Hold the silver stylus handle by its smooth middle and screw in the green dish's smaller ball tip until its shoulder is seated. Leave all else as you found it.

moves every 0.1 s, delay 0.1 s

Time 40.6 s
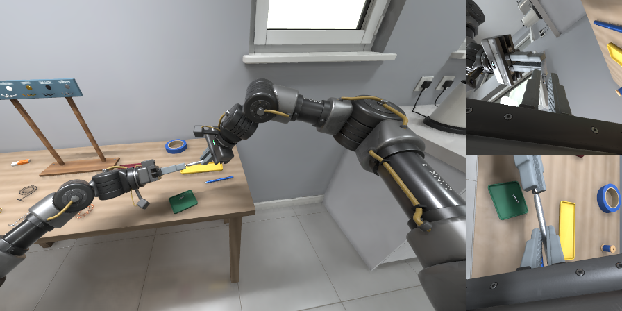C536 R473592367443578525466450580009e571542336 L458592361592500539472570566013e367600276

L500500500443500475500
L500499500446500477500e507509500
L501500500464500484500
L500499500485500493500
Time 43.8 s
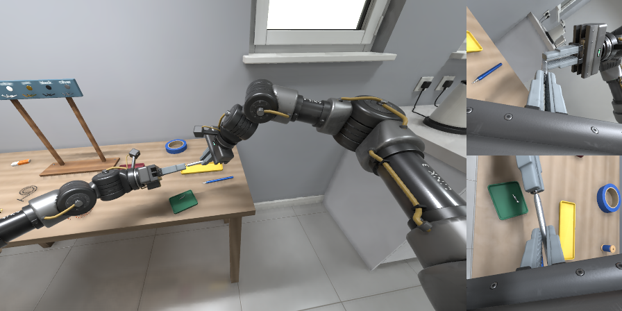C536 R473592367443578525466450580009e571542336 L459593361592500539531440426005e361585279

L500500500558499524500
L500500500558500524500e499487504
L501500500557500524500
L500499500557500525500
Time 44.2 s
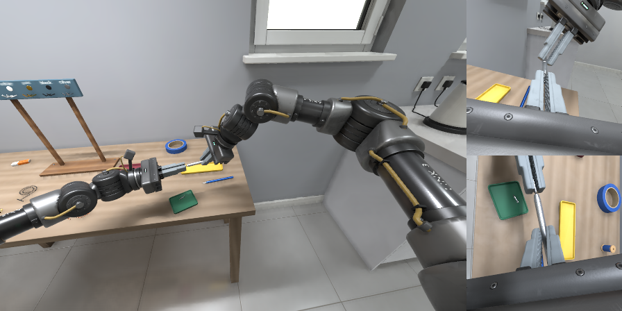C536 R473592367443579525466450580009e571542336 L459593361592499539538520410005e360581280

L501500499557499524500
L500500499554499522510
L500500500535500515508
L500499500516500507500
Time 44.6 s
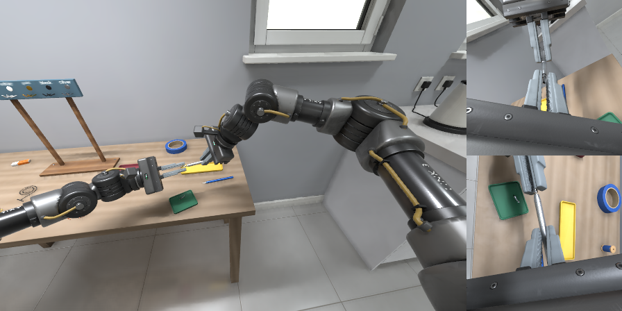C536 R473592367443579525466450580009e571542336 L459593361592499539522584451015e360577281

hold
hold
L500500500
hold
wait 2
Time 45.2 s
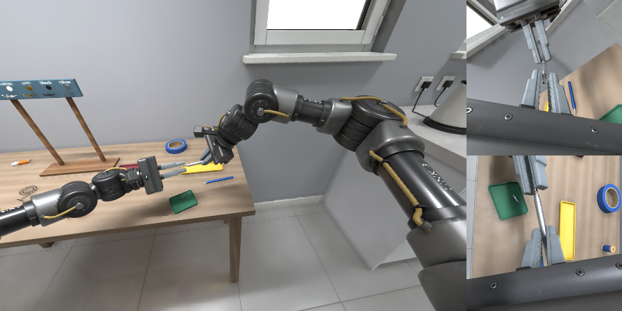C536 R473592367443578525466450580009e571542336 L459593361592499539519588456013e360577281

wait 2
L500500500479500491500
L500500500457501482500
L500500500444501477500e500506498
L500500500443500476500
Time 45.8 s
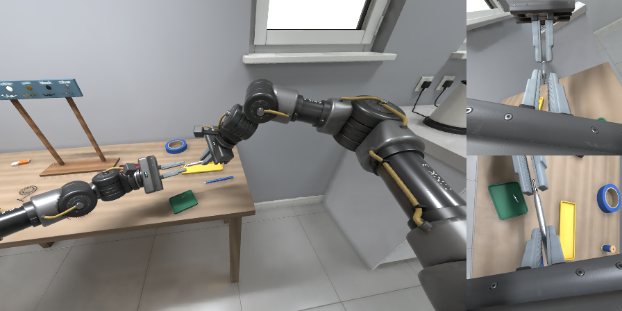C536 R473592367443578525466450580009e571542336 L459593361592500539530564429013e360578280

L500499500442500476500
L500500499442500475500
L500500500443500476500
L501501499443500476500
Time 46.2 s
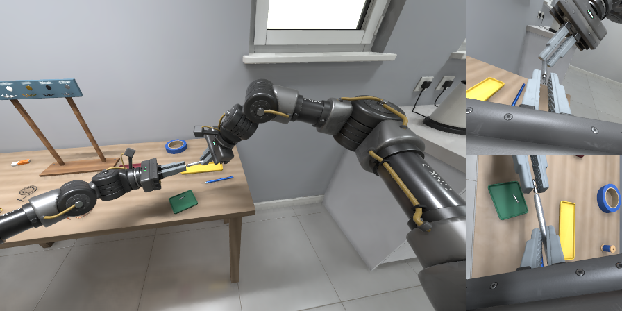C536 R473592367443578525466450580009e571542336 L458593361592500539538485409013e360581279

L500499500443501476500
L500499500442501475500e502508499
L500500500442500476500
L501500500443500476500
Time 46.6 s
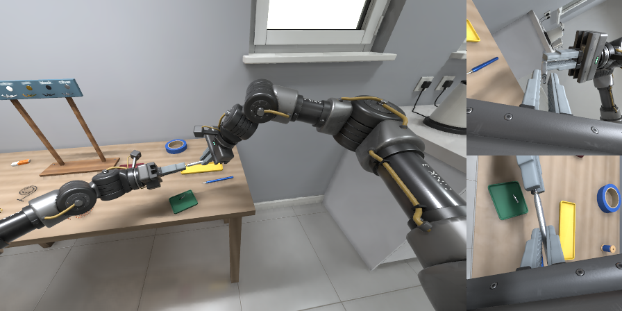C536 R473592367443578525466450580009e571542336 L458593361592499538521416449013e361586278

L500500499443500476500
L500499500443500476500
L500500500442500476500
L500500500442501475500e503508499
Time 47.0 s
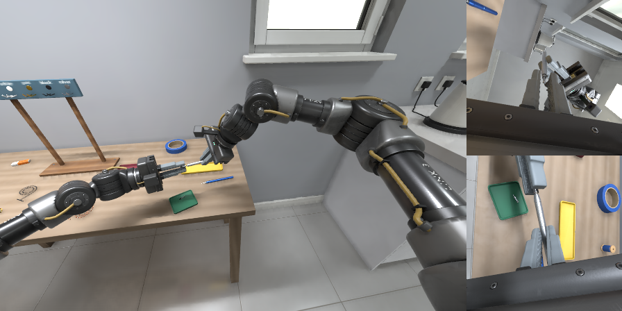C536 R473592367443578525466450580009e571542336 L459592361592500539490403523013e362590277

L500500500443501476500
L500499500443500476500
L500499500443500476500
L500500499442500475500
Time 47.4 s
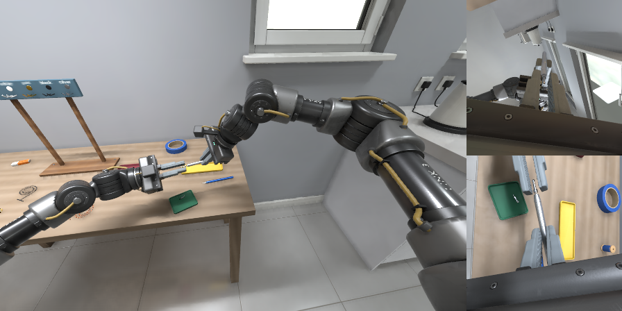C536 R473592367443578525466450580009e571542336 L459593361592500539465454582013e363593277

L500500500442501475500
L500500500443501476500
L501499500444500476500
L501500500442500476500e505509499
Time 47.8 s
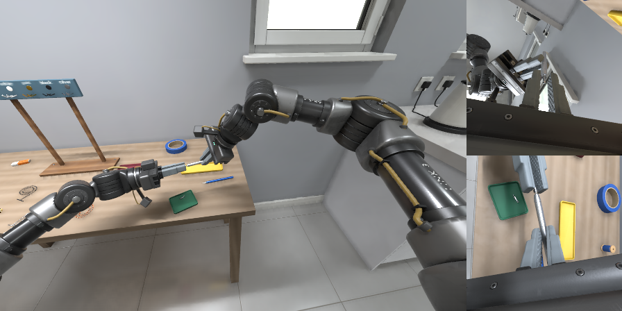C536 R473592367443578525466450580009e571542336 L459593361592499539464535587013e366599276

L500500500442500476500
L500499500443501476500
L500500500443501475500
L500500500446500477500
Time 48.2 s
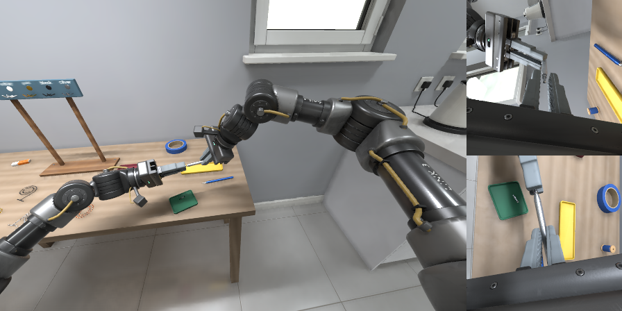C536 R473592367443578525466450580009e571542336 L459593361592500539486593534013e368603276

L500500500464500485500
L500500499484500493500
L500500500
L500499500500500500487
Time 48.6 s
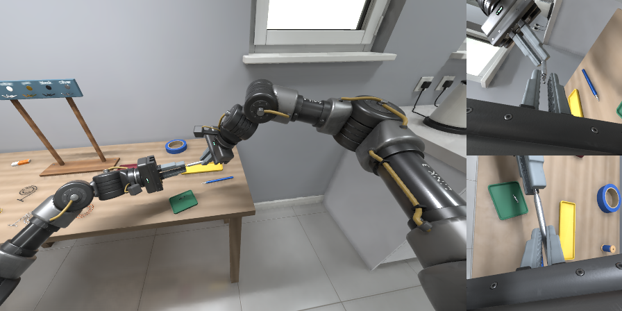C536 R473592367443578525466450580009e571542336 L458593361592500539504600492013e370606276

hold
hold
hold
hold
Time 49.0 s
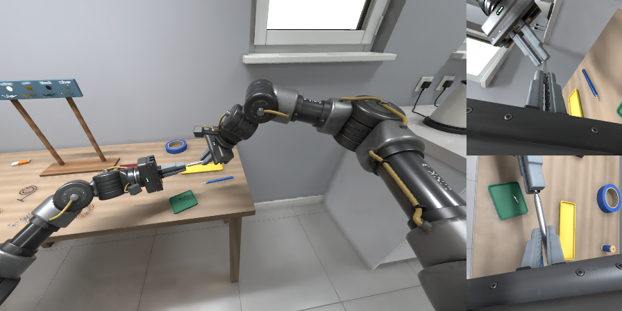C536 R473592367443578525466450580009e571542336 L459593361592500539503600493004e370606276

hold
L500500500504500502500
L500500500522500509500e495493500
L500500500541500517500
L500500500554500523500
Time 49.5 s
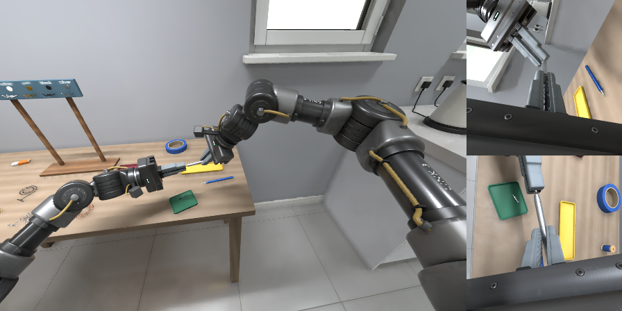C536 R473593367443578525466450580009e571542336 L459593361592499539496599510004e370605276

L500500499557499524500
L500500499558499525500
L500500500557499524500
L500500500557500525500e493486502
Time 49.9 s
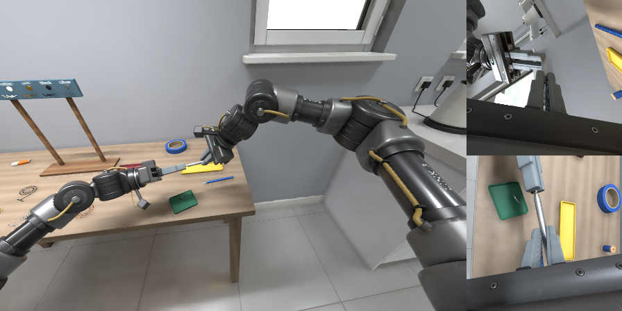C536 R473593367443579525466450580009e571542336 L459593361592499539469559574004e367601276

L500500500557500525500
L500500500557500525500
L501500499557500524500
L500500500557499524500e494488501
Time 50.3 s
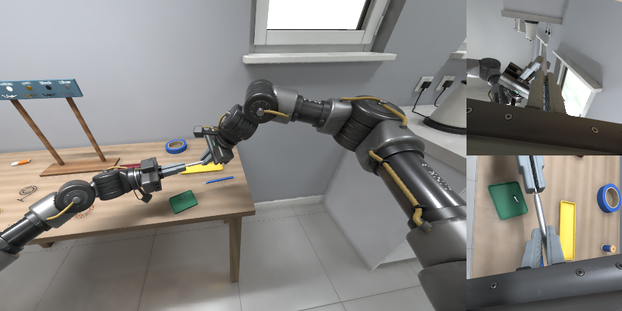C536 R473593367443579525466450580009e571542336 L459593361592500538462480590004e365597277

L500500500558499524500
L500500500558500525500
L500500500557500525500
L501500500557499524500
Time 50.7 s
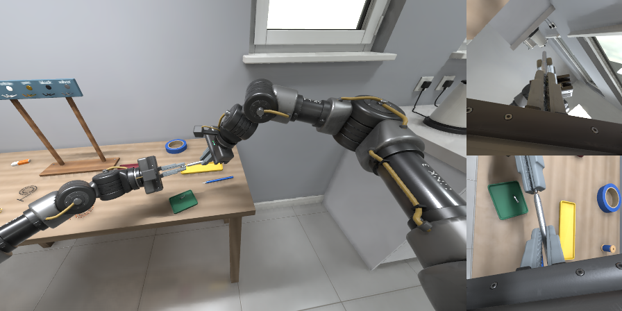C536 R473592367443579525466450580009e571542336 L459593361592500538480414547004e363592277

L501500500558499524500
L500500500558500524500e497487503
L500499500557500524500
L500500500557499524500
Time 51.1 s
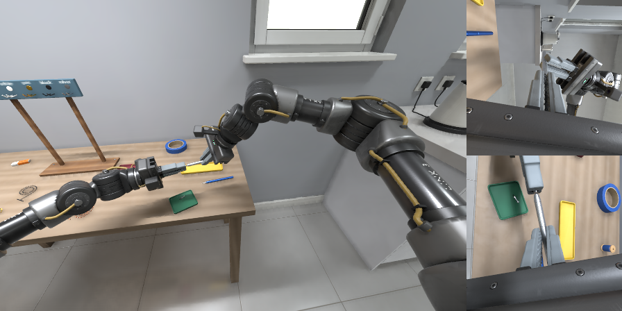C536 R473592367443579525466450580009e571542336 L459593361592499538511405472004e362588278

L501500500557499524500
L501500500558499525500
L500500500557500525500
L500500500557500524500e499487504
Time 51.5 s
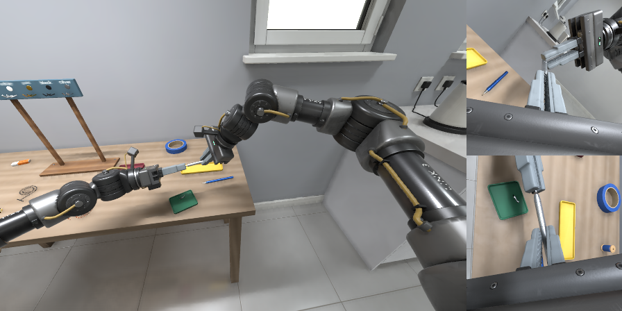C536 R473592367443579525466450580009e571542336 L459593361592500539536459416004e361584279

L500500500558500524500
L501500500557500524500
L501500500557499524500
L501499500557500524500
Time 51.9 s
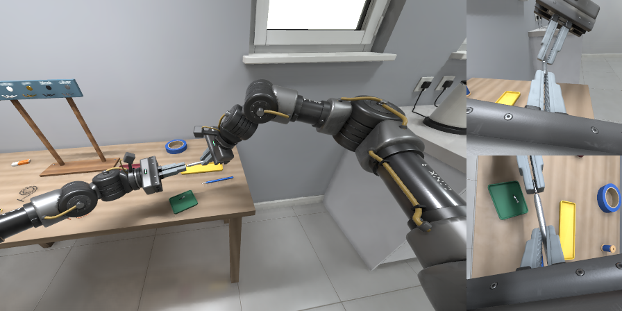C536 R473593367443579525466450580009e571542336 L459593361592499539536540416004e360580280

L500500499553500523510
L500500500536500516509
L501500500516500507500
hold
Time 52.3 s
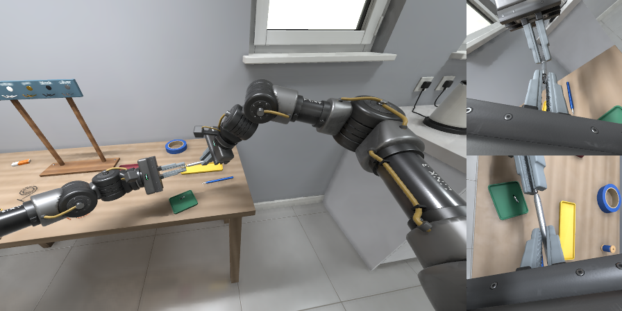C536 R473593367443578525466450580009e571542336 L459593361592500539519587455013e360577281

L500499500500500500500
hold
L500500499
hold
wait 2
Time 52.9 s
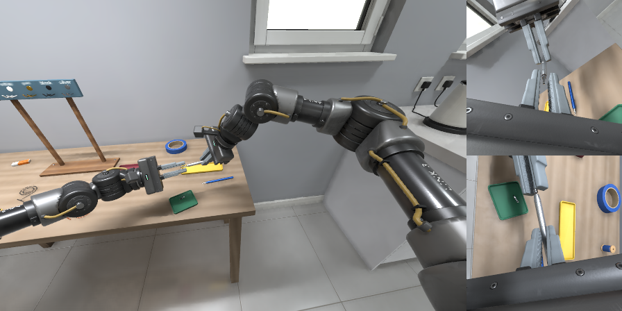C536 R473593367443578525466450580009e571543336 L459593361592500539519588456013e360577281

L500500500479500491500
L500500500457500482500e500504499
L499500500444500476500
L500500500443500476500
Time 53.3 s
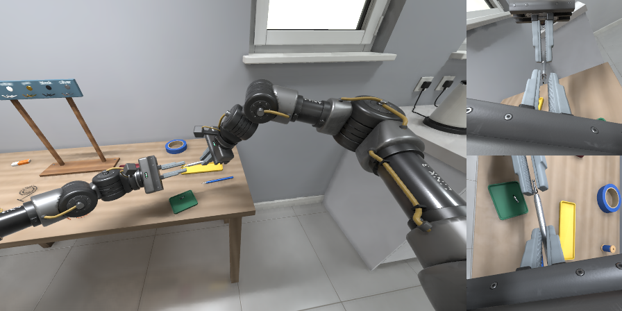C536 R473592367443578525466450580009e571542336 L459593361592500539530563429013e360578281

L500500500443500476500
L500499500443501476500
L500500499443501476500
L500500499443500476500
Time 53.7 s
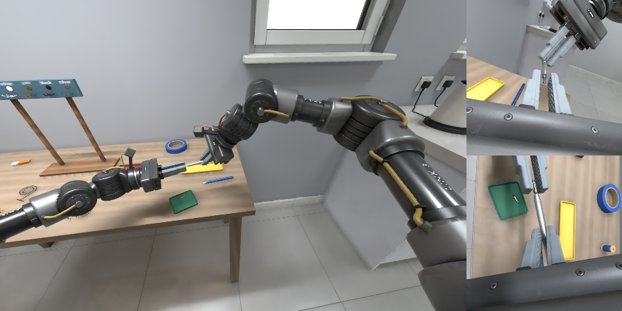C536 R473592367443578525466450580009e571542336 L459593361592500538538485409013e360581279

L500500500443500476500
L500499500442500475500e502508499
L500500500443500476500
L501499500443500476500
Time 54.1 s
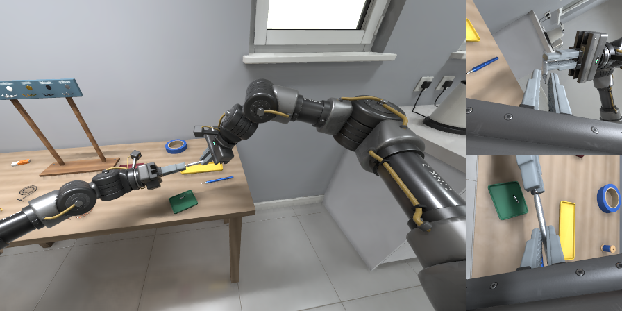C536 R473592367443578525466450580009e571542336 L459593361592499539521416449013e361586278

L501500500443501476500
L500500500443501476500
L499500500442500476500
L500500500442500476500
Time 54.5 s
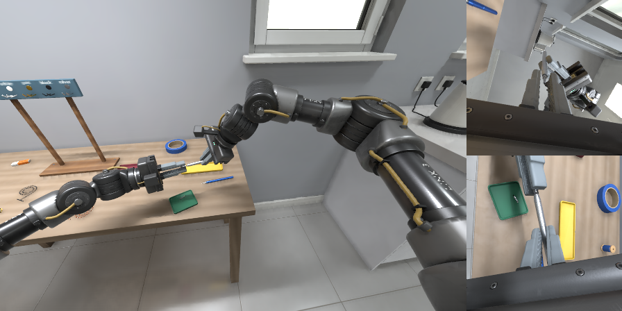C536 R473592367443578525466450580009e571542336 L459593361592500538490403523013e362590278

L501499499443500476500e503509498
L501500499443500476500
L500499500443500476500
L500500500442501475500
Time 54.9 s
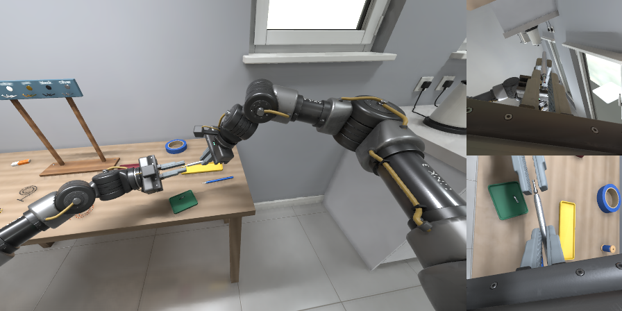C536 R473592367443578525466450580009e571542336 L459593361592500539465454582013e363594277

L500499500443501475500
L500500500443500476500e505509500
L500500500443500476500
L500500500443500476500
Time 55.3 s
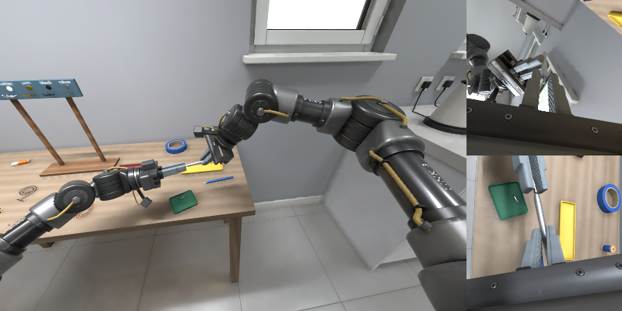C536 R473592367443578525466450580009e571542336 L459593361592500539464535586013e366599276

L500500500442501475500
L500500500442501476500
L500500500443501476500e506509500
L500500500446500477500
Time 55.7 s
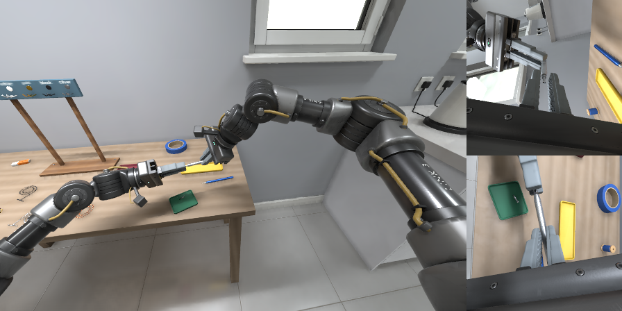C536 R473592367443578525466450580009e571542336 L459593361592500538486593534013e368603276

L500500500464500485500
hold
L500499500497500499500
L501499500500500500487
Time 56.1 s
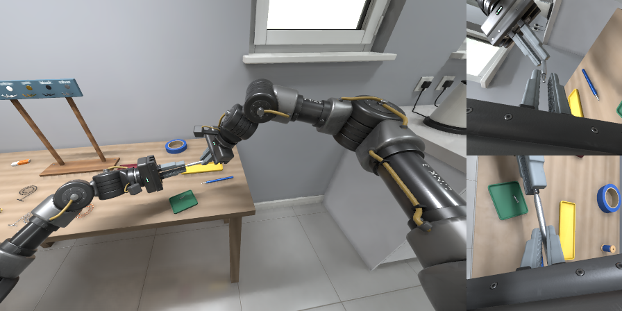C536 R473592367443578525466450580009e571542336 L458593361592500539503600493013e370605276

hold
L500500500
hold
hold
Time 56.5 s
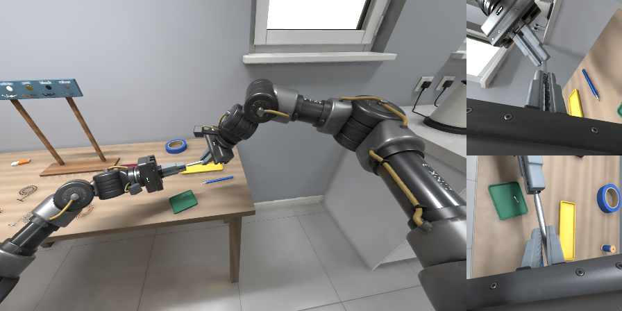C536 R473592367443578525466450580009e571542336 L459593361592500539503600493004e370605276

hold
L500500499504500501500
L500500499522500509500
L500500499541500518500
L500499500553500523500
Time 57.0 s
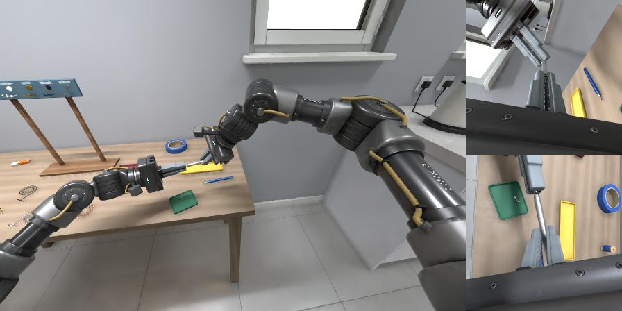C536 R473593367443579525466450580009e571542336 L459593361592499539499600503004e370605276

L500500500556500524500e491486500
L500500500558500524500
L500500499557499524500
L500500499557499524500
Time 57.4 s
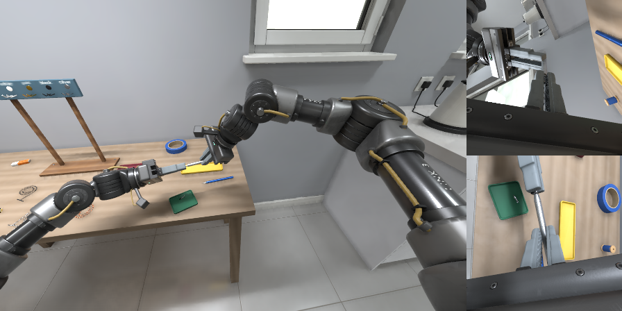C536 R473593367443579525466450580009e571542336 L459593361592500539472567568004e367601276

L500500499557500524500
L500500500557500525500
L500500500557500525500e494486502
L500500500557499524500
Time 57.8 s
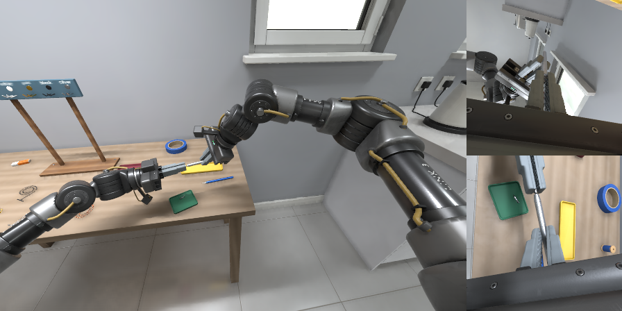C536 R473593367443579525466450580009e571542336 L459593361592499539462490592004e365597277

L500500499558500524500
L500500500558499524500
L500500500557499524500e495486502
L500500500558499525500
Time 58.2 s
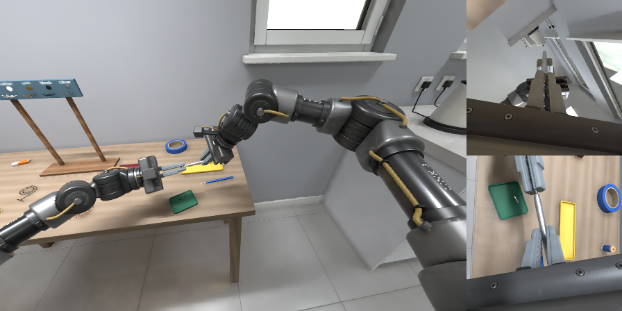C536 R473593367443579525466450580009e571542336 L459593361592499538476420555004e363593277

L500500500557500525500
L500500500557500524500
L500500500557500524500
L500500500557499524500
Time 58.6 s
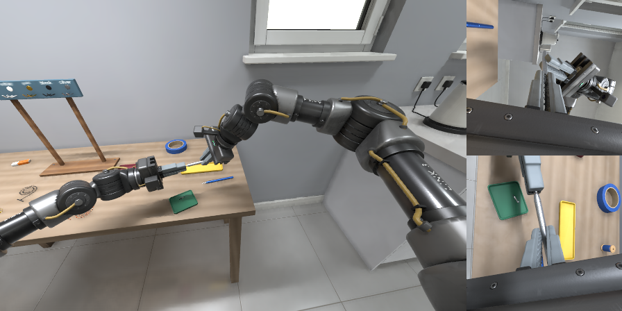C536 R473593367443578525466450580009e571542336 L459593361592500538507402481004e362588278

L500499500557499524500
L500500500558499524500
L500500500558500525500e498487503
L500500500557500524500
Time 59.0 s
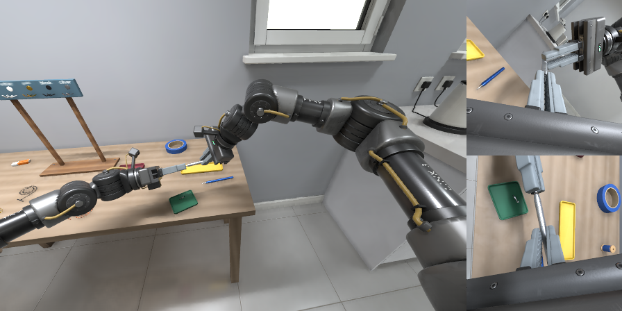C536 R473592367443578525466450580009e571542336 L459593361592499539533449420004e361584279

L500499500558500525500
L500500499558500524500
L500500499557500524500
L500500500557500524500e499489503
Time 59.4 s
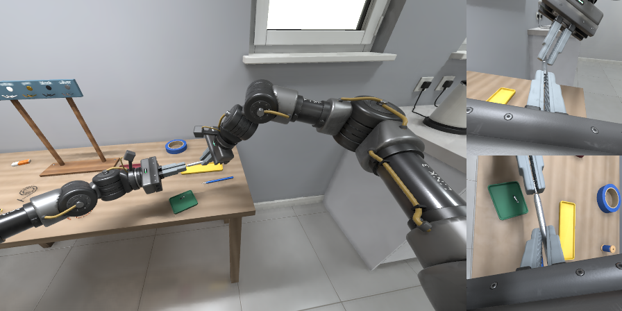C536 R473593367443578525466450580009e571543336 L459593361592500539537531412004e360580280

L500500500553499523510
L500500500536500515509
hold
L500500500503500501500
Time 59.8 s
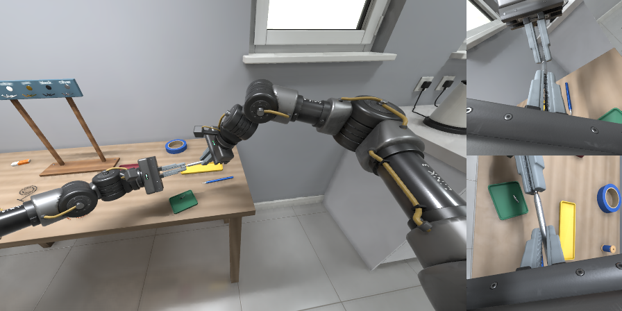C536 R473593367443578525466450580009e571542336 L459593361592500539520587454006e360577281

hold
hold
hold
L500499499478500491500
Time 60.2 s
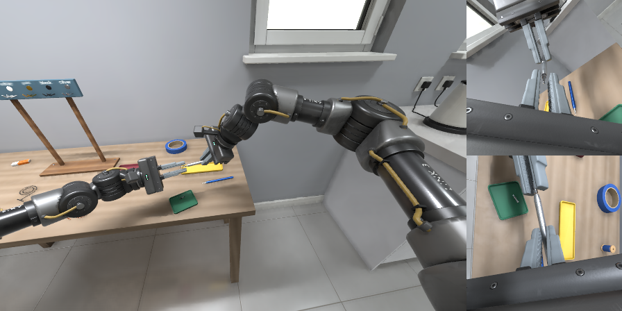C536 R473592367443578525466450580009e571542336 L459593361592499539519588456013e360577281

L500499499457501482500e500503499
L500500500444501477500
L500500500444500476500
L500500500442500476500
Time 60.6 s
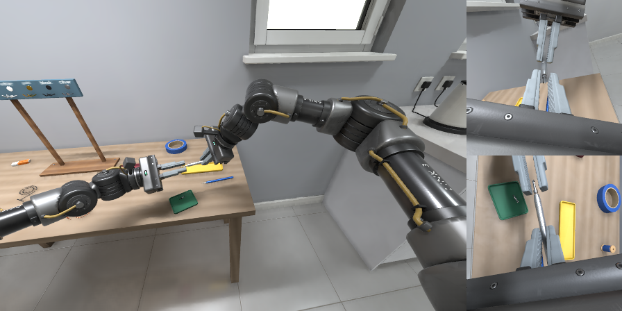C536 R473592367443578525466450580009e571542336 L459593361592500538534546418013e360578281

L500500499443500476500
L500500500442500476500
L501501500443500476500
L500499500443500475500
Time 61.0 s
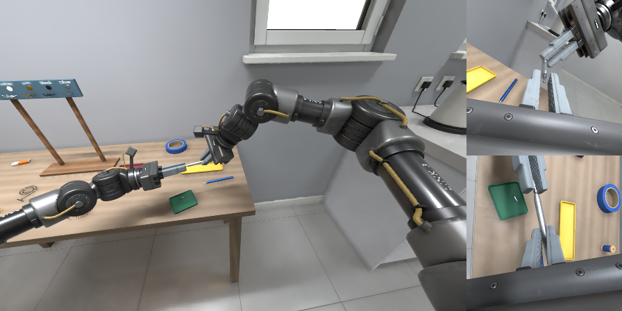C536 R473592367443578525466450580009e571542336 L459593361592500539536465414013e360582279

L500500500443500476500e502509498
L500500500443501476500
L500499500443501476500
L501501499442500476500
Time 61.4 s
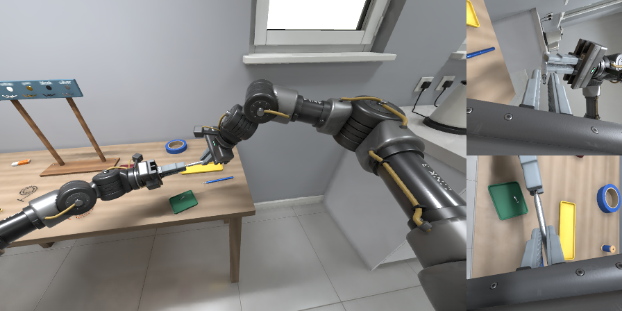C536 R473593367443578525466450580009e571543336 L459593361592500538514407466013e361587278

L500499500442500476500e502509498
L500500500443500476500
L500500500443500476500
L500500500442500476500
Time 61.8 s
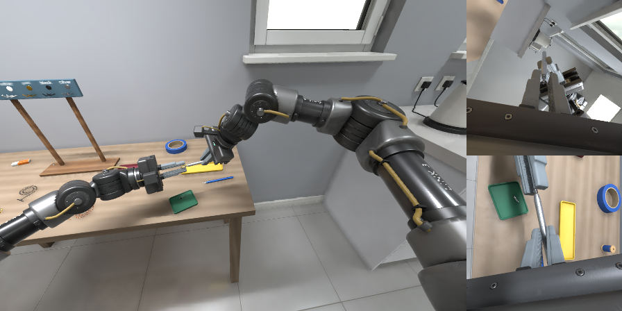C536 R473592367443578525466450580009e571542336 L459593361592500539483410541013e362591278

L500499500443500475500e504509499
L500499500443500475500
L501500499443501476500
L500500499443501476500
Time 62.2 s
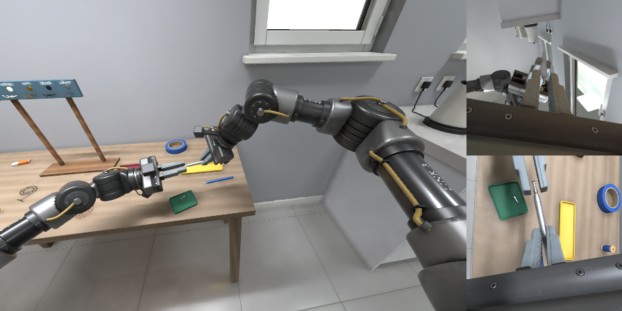C536 R473593367443578525466450580009e571543336 L459593361592499539462474589013e364595277

L500500500443501476500
L500500500444500476500
L500500500443500476500e505510500
L500500500442500476500
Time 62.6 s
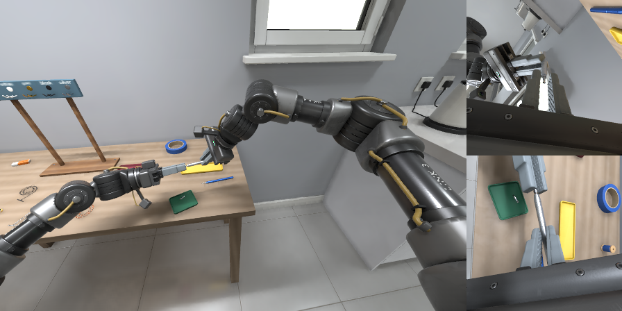C536 R473593367443578525466450580009e571543336 L459593361592499539467554578013e366600276

L500499500443501476500
L501499500443501476500
L500500500446500477500
L500500500464500485500
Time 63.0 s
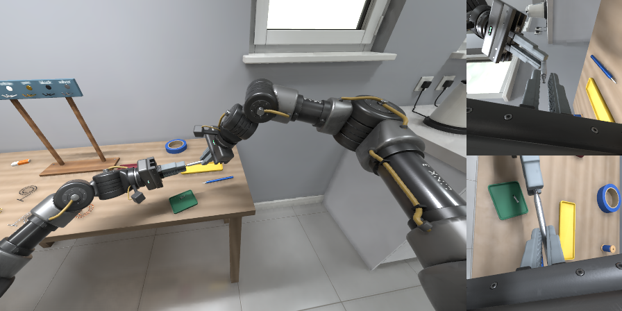C536 R473592367443578525466450580009e571542336 L459592361592500538494599515013e369604276

L500500500484500493500
hold
L501500500500500500487
hold
